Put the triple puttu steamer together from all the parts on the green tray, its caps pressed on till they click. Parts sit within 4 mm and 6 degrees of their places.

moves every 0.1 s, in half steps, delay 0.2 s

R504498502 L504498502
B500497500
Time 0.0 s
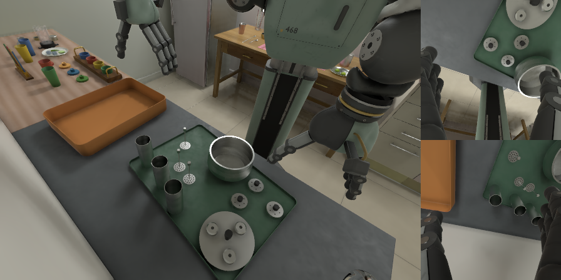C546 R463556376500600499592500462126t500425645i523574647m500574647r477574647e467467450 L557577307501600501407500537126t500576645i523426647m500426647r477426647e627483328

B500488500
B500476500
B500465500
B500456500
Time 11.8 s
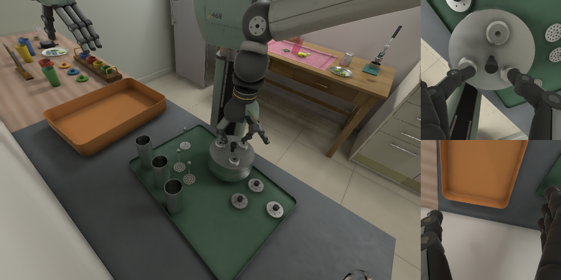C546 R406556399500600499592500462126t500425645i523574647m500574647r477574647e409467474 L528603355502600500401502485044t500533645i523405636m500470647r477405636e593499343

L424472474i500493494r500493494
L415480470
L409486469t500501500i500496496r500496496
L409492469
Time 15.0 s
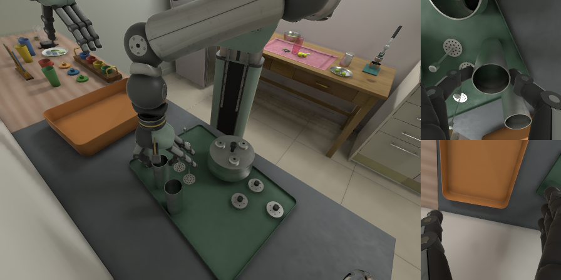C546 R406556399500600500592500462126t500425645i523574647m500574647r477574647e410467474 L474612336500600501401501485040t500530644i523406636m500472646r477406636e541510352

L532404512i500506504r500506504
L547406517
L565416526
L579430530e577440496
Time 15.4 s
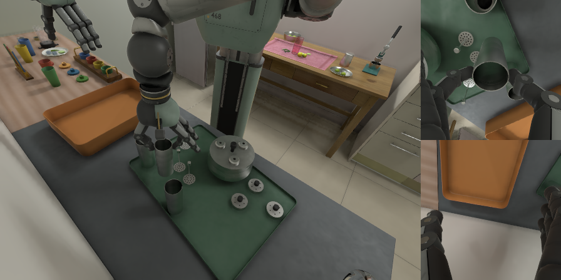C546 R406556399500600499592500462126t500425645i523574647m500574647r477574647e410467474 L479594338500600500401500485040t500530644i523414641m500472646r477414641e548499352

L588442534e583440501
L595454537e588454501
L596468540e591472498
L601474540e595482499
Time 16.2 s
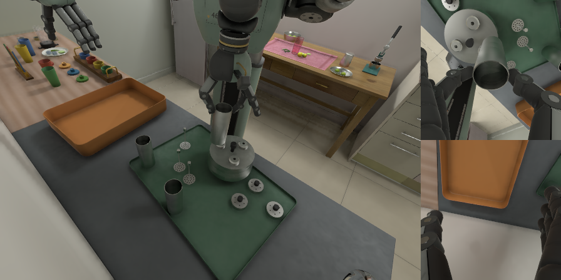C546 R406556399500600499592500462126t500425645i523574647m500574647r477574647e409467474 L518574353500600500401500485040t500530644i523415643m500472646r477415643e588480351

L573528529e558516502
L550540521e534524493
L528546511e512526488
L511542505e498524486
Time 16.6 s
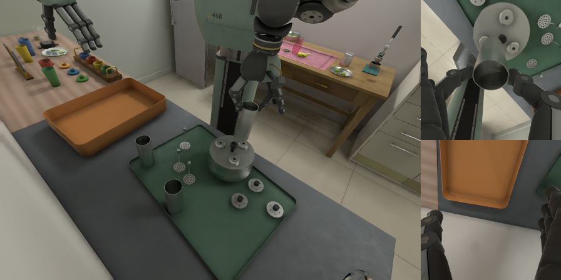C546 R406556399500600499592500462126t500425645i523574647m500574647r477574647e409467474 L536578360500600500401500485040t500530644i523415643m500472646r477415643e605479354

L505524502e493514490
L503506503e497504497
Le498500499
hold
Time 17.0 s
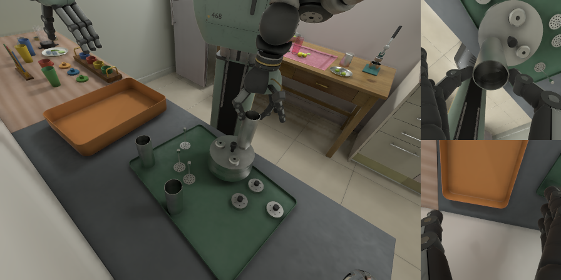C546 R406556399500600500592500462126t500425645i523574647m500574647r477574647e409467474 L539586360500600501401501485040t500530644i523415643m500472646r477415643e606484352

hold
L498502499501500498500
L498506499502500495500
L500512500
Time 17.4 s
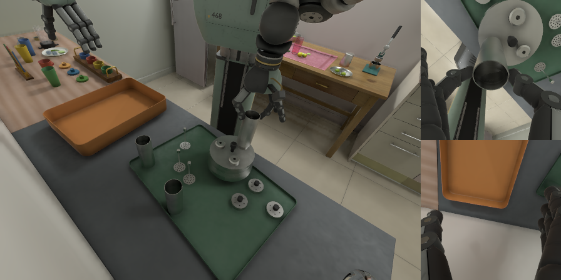C546 R406556399500600499592500462126t500425645i523574647m500574647r477574647e409467474 L538586361501600500401501485040t500530644i523415643m500472646r477415643e606484352

L500520500
L501518503
L504512502
hold
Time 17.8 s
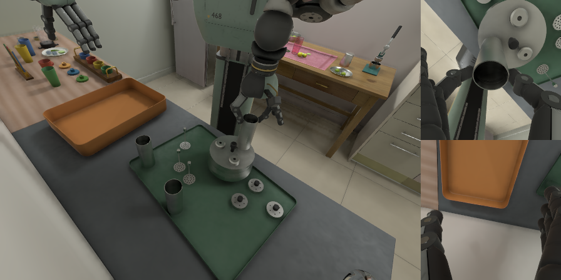C546 R406556399500600499592500462126t500425645i523574647m500574647r477574647e409467474 L538589360503600502401503485040t500530644i523415643m500472646r477415643e603485350

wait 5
L502502501
hold
hold
Lt500488497i500499499m500519495r500499499
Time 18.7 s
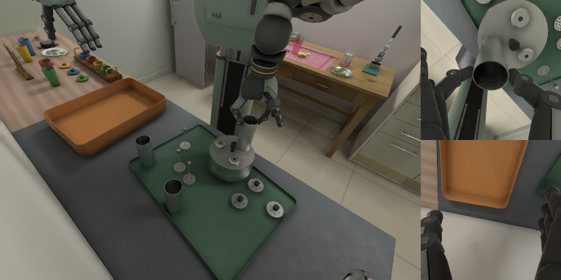C546 R406556399500600499592500462126t500425645i523574647m500574647r477574647e409467474 L538590360503600501401503485040t500530644i523415642m500472646r477415642e603486349

L502504501t500496499i500499500m500507499r500499500
Lt500501500i500499500m500500501r500499500
L503500503i500501500m500499500r500501500
Lt500501500
L502500501t500501500i500499499m500499500r500499500
L502496501t500503500m500498500r500495497
L502492501t500507500i500493496m500493500r500492495
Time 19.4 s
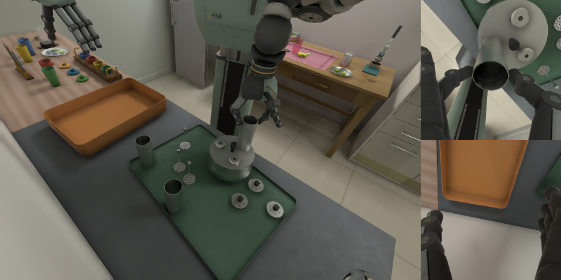C546 R406556399500600499592500462126t500425645i523574647m500574647r477574647e409467474 L538590360503600502401503485044t500532644i523419645m500470647r477419645e602486349

L502478501t500510500i500486491m500490500r500489493
L502462501t500511500i500482487m500490500r500489492
L500448500i500487490r500489492e509468519
L495446496t500504500i500492494
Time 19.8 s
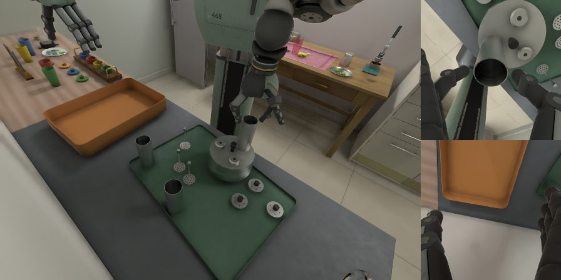C546 R406556399500600500592500462126t500425645i523574647m500574647r477574647e409467474 L538587360503600502401503485058t500538645i523411640m500462647r477409639e603485350

L479456484r500494495
L461470469
L446488451i500496497r500497497
L430502437499500502500i500496496r500498498
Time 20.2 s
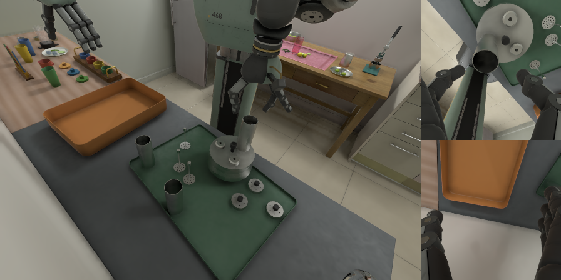C546 R406556400500600499592500462126t500425645i523574647m500574647r477574647e409467474 L535577358503600501401503485068t500543645i523403634m500458647r477400632e604479354

L424514436i500496496
L423518434r500497497e417512488
L424524435e416516492
L426528435497500503500e417524493
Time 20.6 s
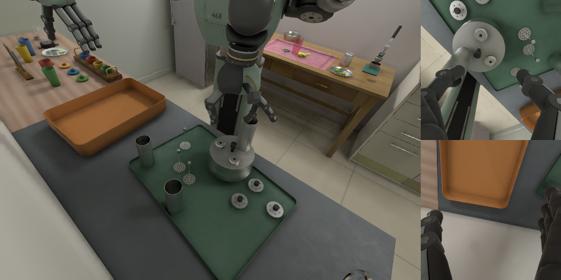C546 R406556399500600500592500462126t500425645i523574647m500574647r477574647e409467474 L519578344502600502401503485068t500544645i523399630m500458647r477400631e590480351

L426532435
L428536436
L431546440499500502500
L437552445
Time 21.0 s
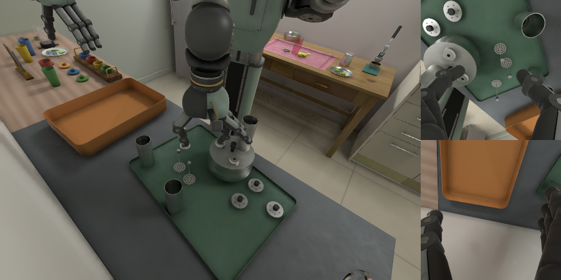C546 R406556399500600499592500462126t500425645i523574647m500574647r477574647e410467474 L502585330502600502401502485068t500544645i523398629m500458647r477400631e571485350

L448560454498500504500
L462564467
L483558484
L496546494
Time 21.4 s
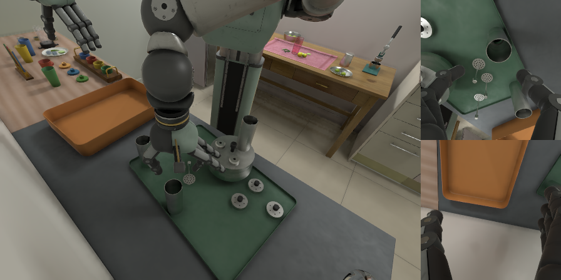C546 R406556399500600499592500462126t500425645i523574647m500574647r477574647e410467474 L488598318501600502401501485068t500544645i523398629m500458647r477400631e553496350

L503526499
hold
hold
hold
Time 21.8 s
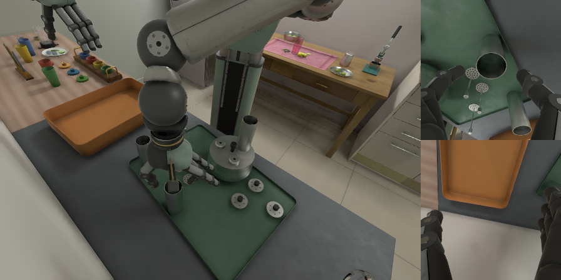C546 R406556399500600499592500462126t500425645i523574647m500574647r477574647e410467474 L486606317500600502401501485068t500544645i523398629m500458647r477400631e548504350

hold
hold
hold
L504496502
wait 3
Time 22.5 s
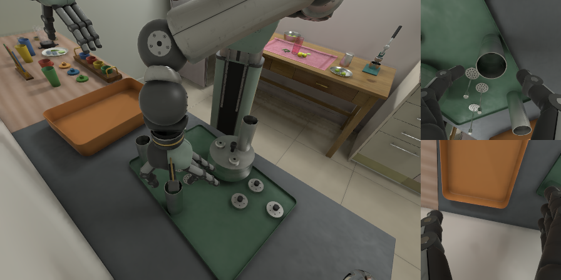C546 R406556399500600499592500462126t500425645i523574647m500574647r477574647e410467474 L486606317500600501401500485068t500544645i523398629m500458647r477400631e549503350

L504516502t500496500m500503500r500497498
L503532503t500493500m500507500
L503536503t500490500m500510500
L504534502t500488500m500512500
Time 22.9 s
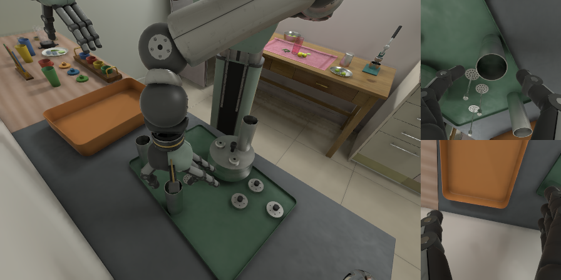C546 R406556399500600499592500462126t500425645i523574647m500574647r477574647e410467474 L487608317500600502401500485065t500542645i523398629m500459647r477399631e548504350

L504524502t500488500m500512500
L502510501t500497500i500501501m500504499
Lt500493499i500503503m500511497r500504503
Lt500488497i500506505m500521494r500506505
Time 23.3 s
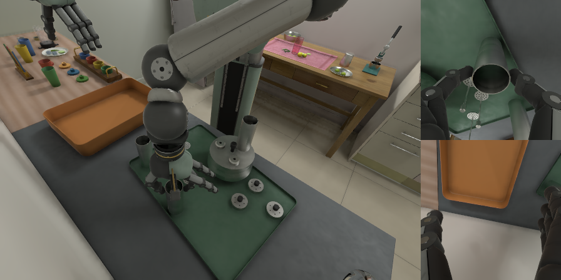C546 R406556399500600499592500462126t500425645i523574647m500574647r477574647e410467474 L487615317500600502401500485043t500531645i523398629m500470647r477397629e547509349

Lt500485496i500506505m500524493r500506505
L504498502t500483495i500506505m500525492r500506505
L503484503i500506505r500506505e498506499
L503466503i500507505r500507505
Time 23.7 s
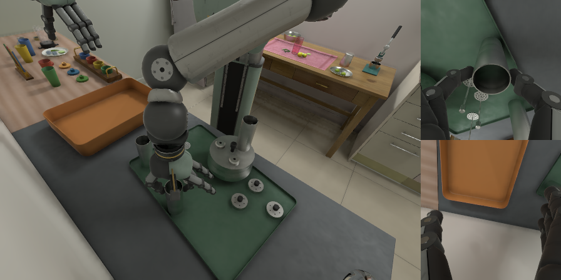C546 R406556399500600499592500462126t500425645i523574647m500574647r477574647e410467474 L486615317500600501401500485041t500531645i523403634m500472646r477403634e547509349

L513440506i500507505r500507504
L525420513i500506504r500507504
L540416527i500506503r500507504
L559420538i500504502r500507504
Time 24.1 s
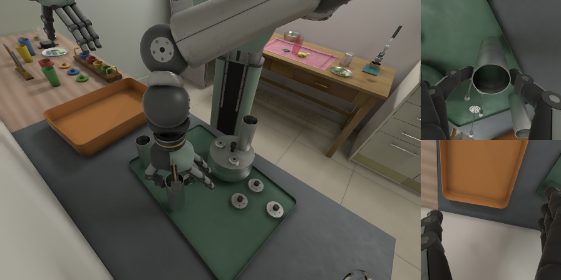C546 R406556399500600500592500462126t500425645i523574647m500574647r477574647e409467474 L488605318500600501401500485041t500530644i523410639m500472646r477412640e550506348

L572432544501500498500i500503502r500507504
L579444549i500505502e581448502
L585454554i500504502e585452506
L586462557
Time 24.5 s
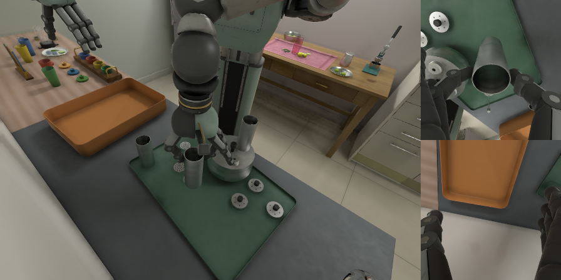C546 R406556399500600499592500462126t500425645i523574647m500574647r477574647e409467474 L501589326500600501401501485041t500530644i523415642m500472646r477419644e566493347

L586468557i500503501r500501500
L583478554
L570492543
L553508533
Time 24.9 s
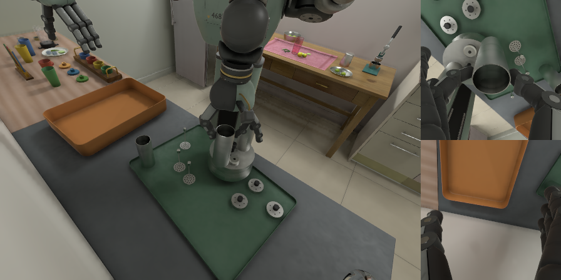C546 R406556399500600499592500462126t500425645i523574647m500574647r477574647e410467474 L519581338500600500401500485041t500530644i523421645m500472646r477421645e586484349

L532524521
L516530509
L505520504
hold
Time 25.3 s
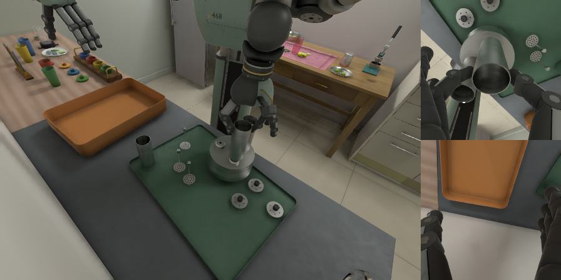C546 R406556399500600499592500462126t500425645i523574647m500574647r477574647e410467474 L529584344501600501401501485041t500530644i523422645m500472646r477422645e598485349

hold
hold
L504506502
L501518503
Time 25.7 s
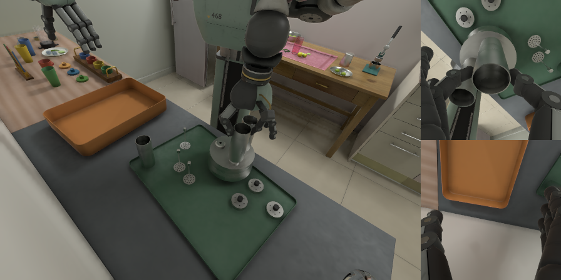C546 R406556399500600499592500462126t500425645i523574647m500574647r477574647e410467474 L529586344501600501401501485041t500530644i523422645m500472646r477422645e598487348

L501524503
L502522501499500502500e495508496
L502516501
L503510503
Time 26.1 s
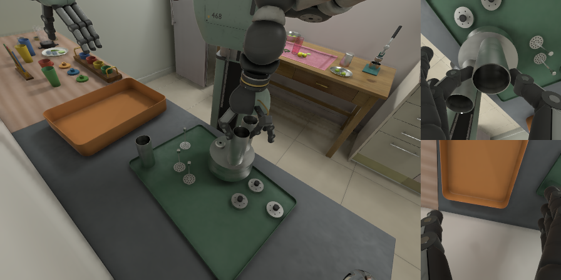C546 R406556399500600499592500462126t500425645i523574647m500574647r477574647e410467474 L529590344501600501401501485041t500530644i523422645m500472646r477422645e597489347

L501506503
hold
hold
hold
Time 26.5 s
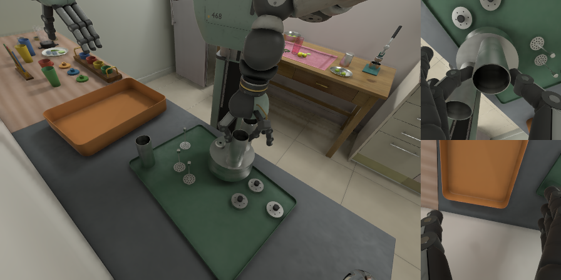C546 R406556399500600499592500462126t500425645i523574647m500574647r477574647e409467474 L529593344500600501401500486041t500530644i523422645m500472646r477422645e597489347

L502500501t500492498m500512497
L504502502t500499500m500501500
L504500502t500501500m500499500
hold
L502498501t500501500
Lt500501500m500499500
L502496501t500505500i500498499m500495500r500498499
L502490501t500510500i500488493m500490500r500488493
L502474501t500512500i500486492m500488500r500486492
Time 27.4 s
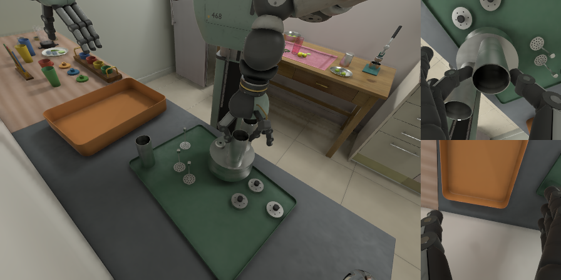C546 R406556399500600499592500462126t500425645i523574647m500574647r477574647e410467474 L529592344500600501401500485045t500533645i523422645m500469646r477422645e597489347

L501460503t500508500i500486492m500492500r500486492
L498446504i500489493r500489492
L492442503i500491493r500490492
L473452507500498500500i500492494r500492494
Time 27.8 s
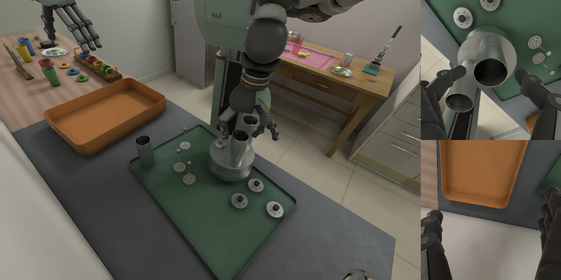C546 R406556399500600500592500462126t500425645i523574647m500574647r477574647e409467474 L529587344500600501401500485066t500542645i523409638m500459646r477408638e598487348

L451468511500496500500
L423484513500494500500i500497497e423486500
L405500516500494500500e402496499
L396512521500494500500i500499499e392508501
